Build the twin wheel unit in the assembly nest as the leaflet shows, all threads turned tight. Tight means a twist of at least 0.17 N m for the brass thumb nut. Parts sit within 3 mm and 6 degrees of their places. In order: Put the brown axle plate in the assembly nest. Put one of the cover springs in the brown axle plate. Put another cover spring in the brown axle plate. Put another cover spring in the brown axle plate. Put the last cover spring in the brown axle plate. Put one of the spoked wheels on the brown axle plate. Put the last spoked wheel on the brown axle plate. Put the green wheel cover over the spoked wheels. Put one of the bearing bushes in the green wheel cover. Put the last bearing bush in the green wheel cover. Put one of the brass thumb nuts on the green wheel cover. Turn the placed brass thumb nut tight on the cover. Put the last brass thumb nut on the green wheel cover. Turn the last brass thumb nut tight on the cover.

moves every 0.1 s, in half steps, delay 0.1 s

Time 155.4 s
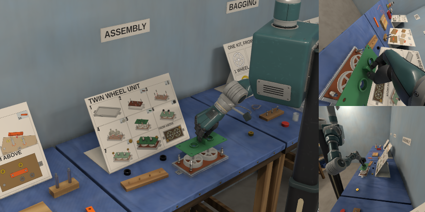C527 R541716615478594527420498440000t515537624i516556625m507545563r490542556l478541551e632662670

R500516498
R500512498500498500500
R500508498
R502504498
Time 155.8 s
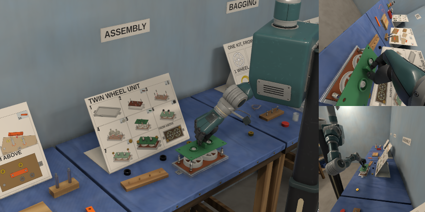C527 R541719615478594527420498440000t515537624i516556625m507545563r490542556l478541551e632662670

hold
hold
hold
R498500498
R496502496498498502500
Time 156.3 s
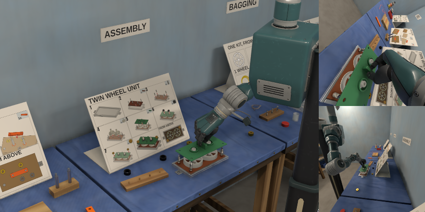C527 R541720615478594527420498439000t515537624i516556625m507545563r490542556l478541551e633662670

R498504496
R500508498
R500512498
R500512496
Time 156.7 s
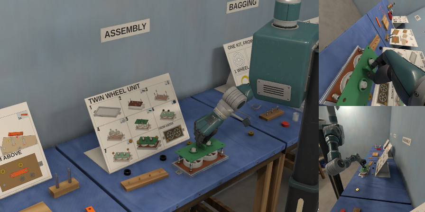C527 R540721615477594526421497439000t515537624i516556625m507545563r490542556l478541551e633662670

R500510496
R502510498t504517494r500501500
R502510498
R500510498
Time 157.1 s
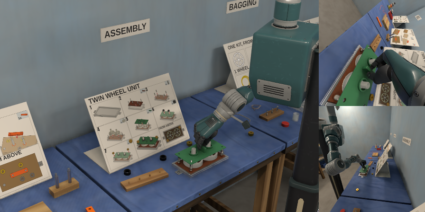C527 R541724615477594526421497439000t515537624i516556625m507545563r490543556l478541551e633663669

R500510496
R500508496
hold
R500498498
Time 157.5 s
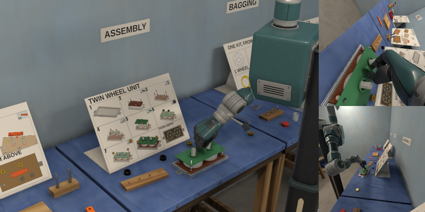C527 R540726615476594526421497439000t515537624i516556625m507545563r490543556l478541551e633664668

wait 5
Rt502512496i502489496
Rt500503499i500497499
Rt500499500i500501500
Rt500499500i500501500
Rt501498500i500502500
Rt501498500i500502500
Rt500496500i499504500
Rm500500501r500500501l500500501
